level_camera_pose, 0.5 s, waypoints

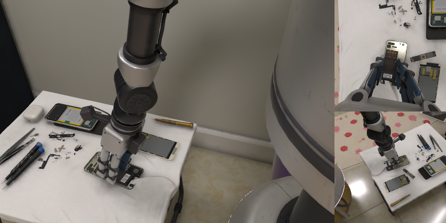R -128 633 499, -27 96 5, 48 9 87, 36. Camera 983, 0 68 74, 100 0 0
R468658375473596505548509587036

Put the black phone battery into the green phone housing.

R468658375473596505548509587051
